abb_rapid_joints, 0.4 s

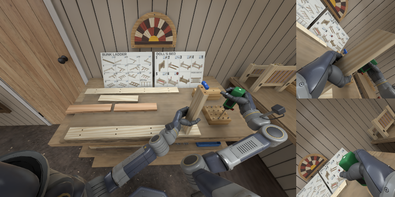R joints -15 38 66 95 51 -74 11, 598 -300 1067, 62 78 -3, 78 -61 14, 3, tips 15 26 127, 21 49 117, 5 39 112, -12 43 114, -28 54 106. L joints -6 10 -41 96 -41 -17 134, 478 -161 986, 30 -96 1, -95 -30 -6, 34, tips 16 -24 122, 20 -77 124, 4 -69 124, -13 -73 121, -28 -84 109. Torso joints 553. Base. Head 10 44. Camera 113 14 1419, 71 13 -69, 18 -98 0
T_ROB_R: MoveAbsJ [-14.7,38.4,66.2,95.1,51.4,-74.1,10.7], vmax, fine, tool0;
T_ROB_R: g_MoveTo 3.2;
T_ROB_R: Set_thumb [14.9,26.0,126.9];
T_ROB_R: Set_index [21.2,49.5,116.7];
T_ROB_R: Set_middle [5.0,38.9,111.8];
T_ROB_R: Set_ring [-12.4,43.3,113.9];
T_ROB_R: Set_little [-27.7,54.0,105.6];
T_ROB_L: MoveAbsJ [-6.1,9.9,-40.8,96.1,-41.4,-16.5,133.9], vmax, fine, tool0;
T_ROB_L: g_MoveTo 34.5;
T_ROB_L: Set_thumb [15.6,-23.5,121.7];
T_ROB_L: Set_index [20.4,-76.9,123.9];
T_ROB_L: Set_middle [3.9,-69.1,124.2];
T_ROB_L: Set_ring [-13.0,-73.1,120.8];
T_ROB_L: Set_little [-28.1,-83.8,108.5];
Set_torso [552.9];
Set_base [0.0,0.0,0.0];
Set_head [10.4,43.7];

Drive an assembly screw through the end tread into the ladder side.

T_ROB_R: MoveAbsJ [-14.9,38.2,66.5,94.8,51.7,-73.9,10.5], vmax, fine, tool0;
T_ROB_R: g_MoveTo 0.0;
T_ROB_R: Set_thumb [11.6,46.9,122.3];
T_ROB_R: Set_index [19.5,37.1,110.3];
T_ROB_R: Set_middle [5.0,36.7,110.5];
T_ROB_R: Set_ring [-10.1,38.5,111.2];
T_ROB_R: Set_little [-20.8,44.5,101.1];
T_ROB_L: MoveAbsJ [-5.8,10.0,-41.2,96.3,-40.4,-17.1,133.1], vmax, fine, tool0;
T_ROB_L: g_MoveTo 18.9;
T_ROB_L: Set_thumb [18.7,-70.5,100.7];
T_ROB_L: Set_index [20.1,-48.3,117.3];
T_ROB_L: Set_middle [4.6,-52.7,118.8];
T_ROB_L: Set_ring [-11.6,-62.8,118.3];
T_ROB_L: Set_little [-28.1,-79.8,109.2];
